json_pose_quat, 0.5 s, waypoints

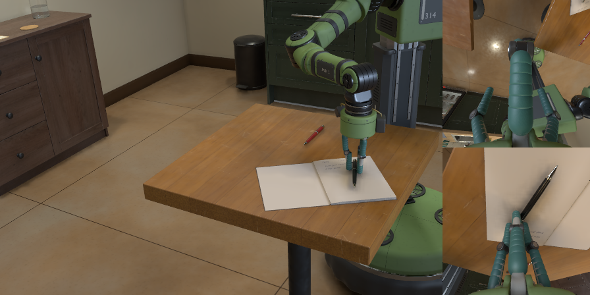R 480 -434 25, 0 0 -100, 57 -82 0, 21. L 471 -30 460, 0 0 -100, 0 -100 0, 102. Camera 1569 -969 679, -88 16 -44, 21 97 -8
{"right": {"position": [0.480, -0.434, 0.025], "rotation": [0.001, 0.955, 0.297, -0.001], "gripper": 0.021}, "left": {"position": [0.471, -0.030, 0.460], "rotation": [0.000, -1.000, 0.000, 0.000], "gripper": 0.102}}

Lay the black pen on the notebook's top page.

{"right": {"position": [0.480, -0.434, 0.021], "rotation": [0.001, 0.955, 0.297, 0.000], "gripper": 0.038}}
